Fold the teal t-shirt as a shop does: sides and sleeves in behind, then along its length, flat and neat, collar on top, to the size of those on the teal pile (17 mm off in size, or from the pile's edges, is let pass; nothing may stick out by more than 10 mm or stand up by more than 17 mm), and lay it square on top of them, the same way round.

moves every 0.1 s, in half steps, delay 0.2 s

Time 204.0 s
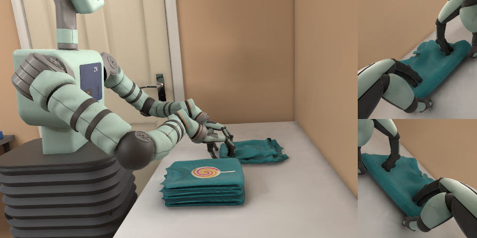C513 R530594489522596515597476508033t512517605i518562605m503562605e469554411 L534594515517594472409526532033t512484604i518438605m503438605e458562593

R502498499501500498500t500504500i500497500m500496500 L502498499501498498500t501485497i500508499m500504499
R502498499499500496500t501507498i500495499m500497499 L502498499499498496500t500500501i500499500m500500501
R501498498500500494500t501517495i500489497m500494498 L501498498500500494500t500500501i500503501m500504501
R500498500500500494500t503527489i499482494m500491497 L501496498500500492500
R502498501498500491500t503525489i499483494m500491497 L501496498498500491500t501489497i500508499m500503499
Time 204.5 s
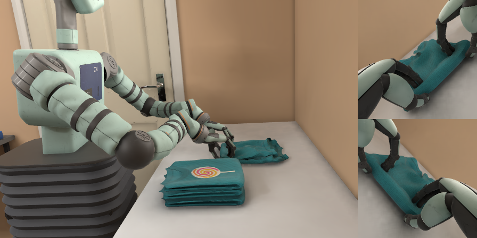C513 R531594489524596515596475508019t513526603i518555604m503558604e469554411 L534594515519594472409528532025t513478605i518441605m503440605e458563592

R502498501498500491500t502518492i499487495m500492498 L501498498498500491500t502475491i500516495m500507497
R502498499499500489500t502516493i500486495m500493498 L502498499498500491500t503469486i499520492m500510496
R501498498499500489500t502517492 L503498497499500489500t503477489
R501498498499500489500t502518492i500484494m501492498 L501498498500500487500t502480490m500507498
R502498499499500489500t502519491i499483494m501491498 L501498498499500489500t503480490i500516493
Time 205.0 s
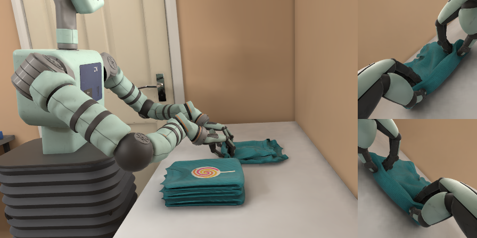C513 R532594489532594514594466509003t514536600i518551604m503553603e468556411 L536594515527592471412536532005t514465601i517448604m503448603e455565591

R502498501499500489500i499483493m501491497 L501498498500500492500t503479489i500517493m501507498
R502498501t502520490i499482492m500490496 L501498498500500494500i500518493
Rt502521489i498481492m500490496 L501498498t503478489m501508497
L501498498500500500500
Ri494483493m500489496 Li502519492
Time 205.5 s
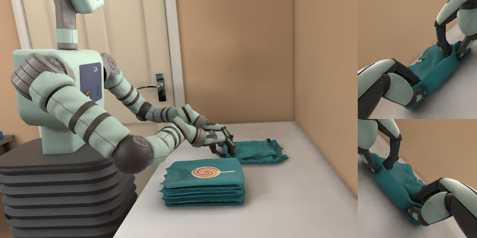C513 R533594489539591513591460509003t516535602i523549604m504552605e467557412 L536594514534589470415542531004t513465602i515448604m504449604e453567590

Rt501524488m500488495 Lt503477488i502520492m500508497
hold
Ri495483492 Lm500509496
Rt503525487i496482491m501488495 Lt502475487i492515493m500510496
Li492514494
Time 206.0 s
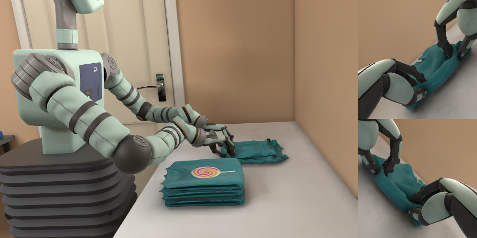C513 R533594489539591513591460509003t513535602i520548605m503551605e467557412 L536594514533589470415542531003t514466602i525453604m504448604e453567590

Ri497481491 Li493515493
Li497518492m500510496
hold
hold
Lt506474486m500510496
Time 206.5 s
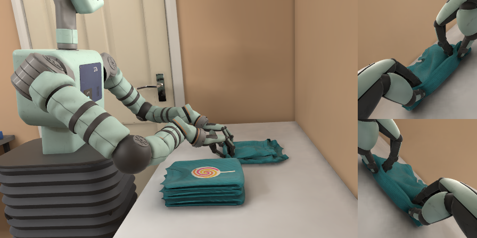C513 R533594489539591513591460509002t512535603i517548605m504551605e467557412 L536594514533589470415542532003t510465602i513451604m504449604e453567590

hold
hold
Li503519491
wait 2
Lt506474486
hold
L498498499
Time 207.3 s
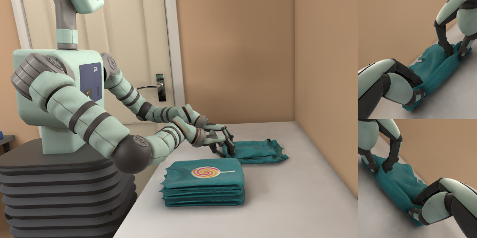C513 R533594489539591513591460509002t512535603i516548605m504551605e467557412 L536594514533589470415542532003t511465603i518451605m503449605e453567590

hold
R499496498 L498494499
R501492498 L500492500
R501484498499502502500e509490498 L500486500499500502500
R499478498501502502500 L498478499501500502500
R499472498501500502500 L498470499501500502500
R498466499501500504500t505526486 L501466498501500504500
R498466499 L501466498501500504500
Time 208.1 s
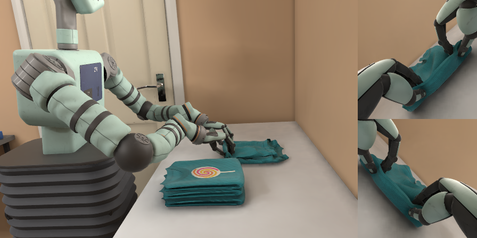C513 R533590489537592513592461508002t512535603i516548605m504550605e469555411 L537590514532590471414541532003t511465603i518451605m503449605e455566591

R500466500501500504500 L499464498501500504500
R501466498500500506500 L498466499500500506500e522478509
R499466498500500506500 L500466500500500506500e523476507
R498466499501500504500 L501466498500500506500e522478504
R499466498501500504500i500481491 L499466498500500506500
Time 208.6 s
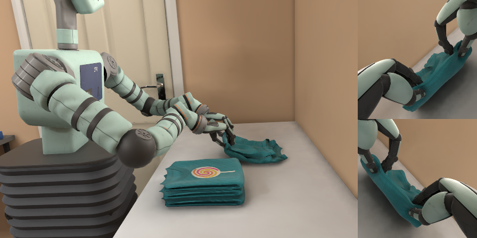C513 R534582489533594513594466508002t512534603i516548605m504550605e471552411 L537582514527592471412536532003t511465603i518451605m503449605e460561593

R499468498500500506500e513480500 L498468499501500504500
R500472500500500506500e513480500 L498470499501500504500
R500478500m500488495 L498478499501500504500
R499484498501500502500i498481491 L501484498
hold
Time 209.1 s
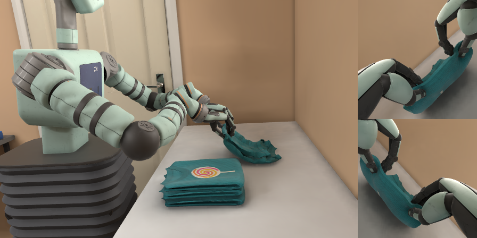C513 R534574489528595514595471508002t513534603i518548605m504550605e474548411 L537574514523593471411531532003t511465603i518451605m503449605e465556594

hold
L496496499
hold
hold
R498492499 L498492499499500502500
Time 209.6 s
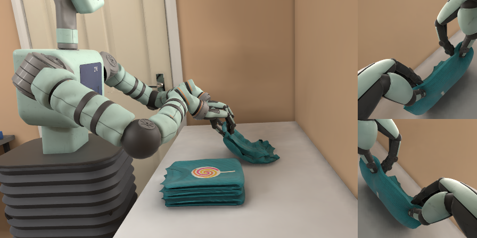C513 R534573489527595515596472508002t512534603i518547605m504550605e474547411 L537573514522593472410531532003t511465603i518451605m503449605e465555594

R498484499499500502500 L498486499
R498474499501500504500 L498474499501500504500
R496466499500500506500 L498464499502502507500
R494460498500502506500 L496458501502502507500
R494454500500502506500 L494454500502500507500
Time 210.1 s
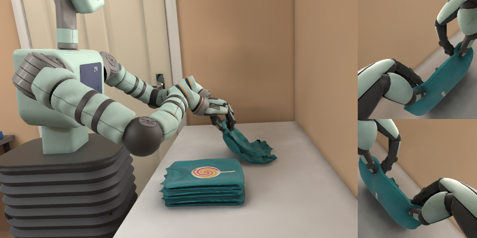C513 R534568489524596515596474508002t512534603i518547605m504550605e475545411 L537569514519594472410528532003t511465603i518451605m503449605e468552594

R494454500502500509500 L492454500500500508500
R494454500502500509500e518472503 L491454502500502508500
R494454500500500508500 L492454500502502509500
R492456500500500508500 L492454500502500509500
R488456498502500509500t505528485 L488454498502500509500
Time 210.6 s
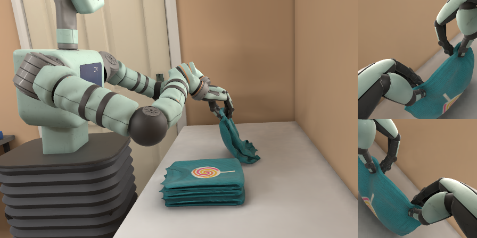C513 R532557489517597515598482507002t512534603i518547605m504550605e479539412 L535557515511595472408520533003t511465603i518451604m503449605e473544596

R484454497502500509500 L484454497502498509500
R482454497502498509500 L482454497502498509500
R481456494500498508500i499481491 L481456494502500509500
R479456494500500508500 L479456494500500508500
R477458493502500509500 L475458492500498508500
